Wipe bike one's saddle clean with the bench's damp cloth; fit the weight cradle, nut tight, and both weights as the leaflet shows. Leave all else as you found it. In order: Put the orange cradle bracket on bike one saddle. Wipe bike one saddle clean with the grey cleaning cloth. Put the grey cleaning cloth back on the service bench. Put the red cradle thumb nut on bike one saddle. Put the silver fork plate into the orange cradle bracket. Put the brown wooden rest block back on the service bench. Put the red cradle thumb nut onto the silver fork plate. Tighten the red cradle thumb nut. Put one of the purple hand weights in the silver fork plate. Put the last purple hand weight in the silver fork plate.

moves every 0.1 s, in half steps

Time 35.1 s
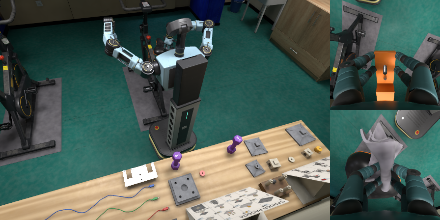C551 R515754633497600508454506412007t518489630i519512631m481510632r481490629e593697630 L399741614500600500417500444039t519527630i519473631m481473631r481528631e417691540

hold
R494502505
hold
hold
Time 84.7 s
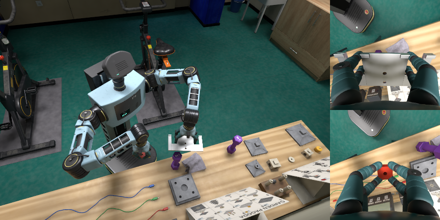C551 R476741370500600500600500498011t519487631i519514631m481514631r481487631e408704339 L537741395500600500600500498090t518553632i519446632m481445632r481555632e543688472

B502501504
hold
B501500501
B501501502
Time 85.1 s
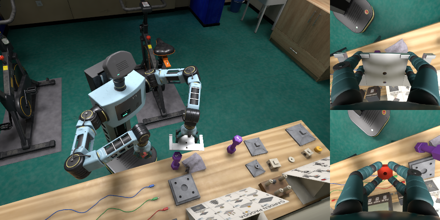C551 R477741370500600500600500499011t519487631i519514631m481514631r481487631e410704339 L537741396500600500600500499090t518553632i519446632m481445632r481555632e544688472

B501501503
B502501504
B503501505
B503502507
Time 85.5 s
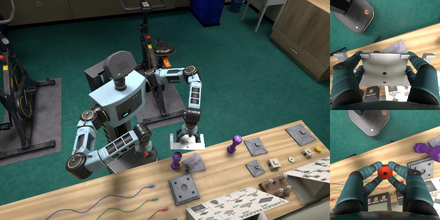C551 R479741371500600500600500500011t519487631i519514631m481514631r481487631e412704338 L539741397500600500600500500090t518553632i519446632m481445632r481555632e544688473

B503502508
B504502509
B505502510
B506503511
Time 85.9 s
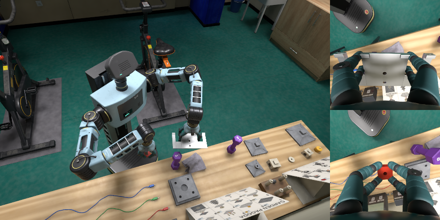C551 R483741372500600500600500502011t519487631i519514631m481514631r481487631e417704337 L542741399500600500600500503090t518553632i519446632m481445632r481555632e546688476

B506503512
B506503513
B506504514
B507504515
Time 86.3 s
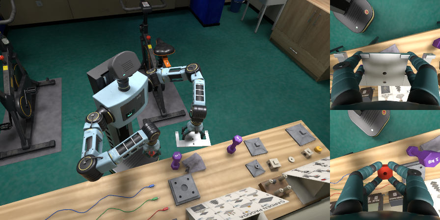C551 R489741373500600500600500506011t519487631i519514631m481514631r481487631e424704336 L547741402500600500600500506090t518553632i519446632m481445632r481555632e548688479

B507504515
B507504516
B508504517
B508504518
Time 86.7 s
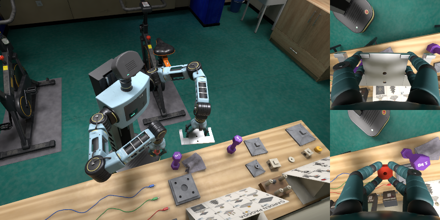C551 R497741375500600500599500511011t519487631i519514631m481514631r481487631e434704335 L553741407500600500599500511090t518553632i519446632m481445632r481555632e550688484

B508504518
B508505518
B509505518
B509505518
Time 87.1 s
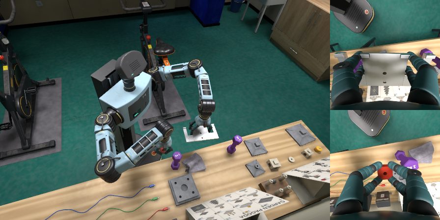C551 R504741377500600500599500515011t519487631i519514631m481514631r481487631e444704335 L559741412500600500599500516090t518553632i519446632m481445632r481555632e553688489

B509504519
B509505519
B509505519
B509505519
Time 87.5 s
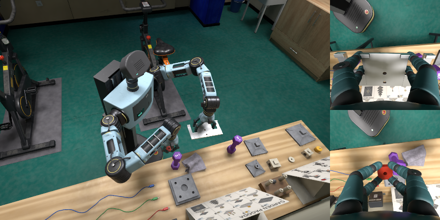C551 R513741380500600500598500521011t519487631i519514631m481514631r481487631e455704334 L567741419500600500598500521090t518553632i519446632m481445632r481555632e555688495

B508504519
B508504518
B508505518
B509505518
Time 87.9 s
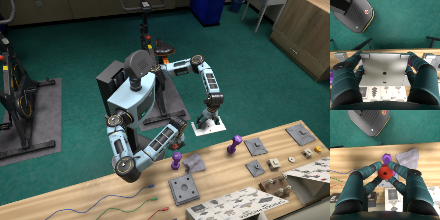C551 R521741384500600500597500526011t519487631i519514631m481514631r481487631e465704335 L572741425500600500596500527090t518553632i519446632m481445632r481555632e557688500

B508504517
B508504516
B507504516
B507504516
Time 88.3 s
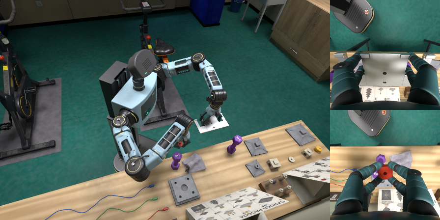C551 R528741387500600500595500530011t519487631i519514631m481514631r481487631e475704336 L577741430500600500595500531090t518553632i519446632m481445632r481555632e559688506

B507504515
B507504514
B506503513
B505502512
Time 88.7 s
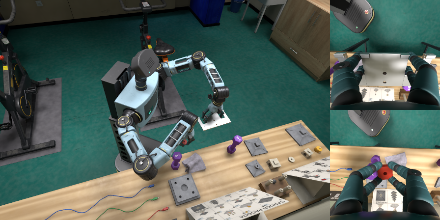C551 R535741391500600500594500535011t519487631i519514631m481514631r481487631e483704337 L582741436500600500594500535090t518553632i519446632m481445632r481555632e560688510

B505502511
B505503510
B504503509
B503502507
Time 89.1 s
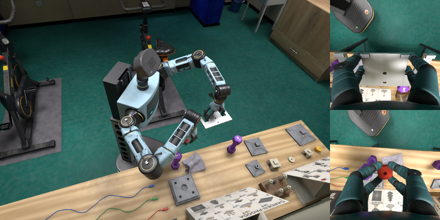C551 R538741393500600500593500537011t519487631i519514631m481514631r481487631e489704338 L584741440500600500593500538090t518553632i519446632m481445632r481555632e561688513

B503501506
B503501505
B502501505
B501501503
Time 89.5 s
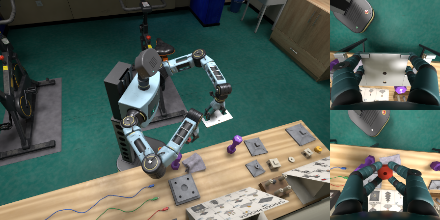C551 R541741395500600500592500539011t519487631i519514631m481514631r481487631e492704339 L586741442500600500592500539090t518553632i519446632m481445632r481555632e561688515

B501501502
hold
B501500502
B502501504
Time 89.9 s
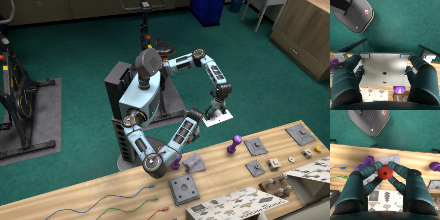C551 R542741395500600500592500539011t519487631i519514631m481514631r481487631e493704339 L587741443500600500592500540090t518553632i519446632m481445632r481555632e561688516

B503502507
B505502510
B506503512
B507503514
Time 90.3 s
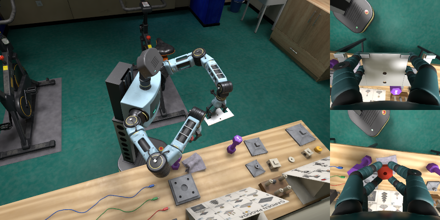C551 R545741398500600500591500542011t519487631i519514631m481514631r481487631e498704340 L589741447500600500591500542090t518553632i519446632m481445632r481555632e561688518

B507504515
B507504517
B508505518
B508504518
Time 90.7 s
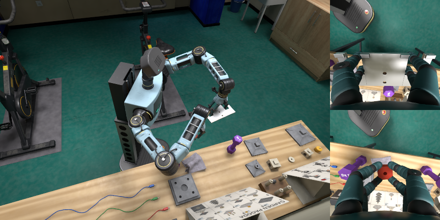C551 R551741402500600500589500545011t519487631i519514631m481514631r481487631e507704343 L592741452500600500589500546090t518553632i519446632m481445632r481555632e562688524

B508504517
Lt500474501i500539498 B508504516
B507504515
B506504514
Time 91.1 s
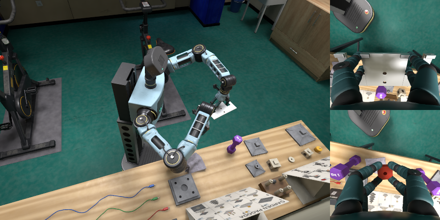C551 R558741407500600500586500550011t519487631i519514631m481514631r481487631e516704345 L597741460500600500586500551090t518553632i519446632m481445632r481555632e562688529

B505503512
B505502510
B503501507
B502501504
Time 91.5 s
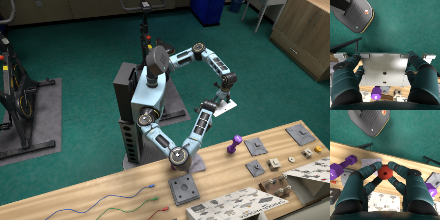C551 R562741410500600500585500553011t519487631i519514631m481514631r481487631e522704347 L599741464500600500585500553090t518553632i519446632m481445632r481555632e562688532

hold
B501501502
B502501504
B504502507
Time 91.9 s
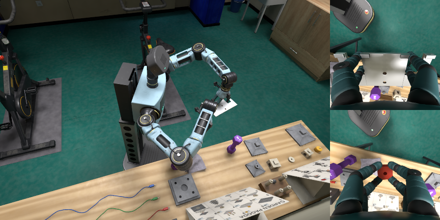C551 R562741411500600500585500553011t519487631i519514631m481514631r481487631e523704348 L599741465500600500584500554090t518553632i519446632m481445632r481555632e562688533

B505502510
B506503512
B506504514
B507504516
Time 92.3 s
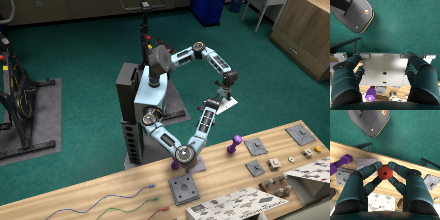C551 R567741415500600500583500556011t519487631i519514631m481514631r481487631e530704350 L602741470500600500583500557090t518553632i519446632m481445632r481555632e563688537

B508504517
B508504518
B508505518
B508504517
